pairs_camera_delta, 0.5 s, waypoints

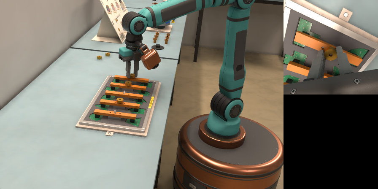R -43 -88 1496, -6 89 44, 87 -17 46, 24. Camera 647, 6 -89 -44

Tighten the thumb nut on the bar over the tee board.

position x=+0 y=+0 z=-1 rotation rx=-4.0 ry=+64.0 rz=+31.7 grip=-24
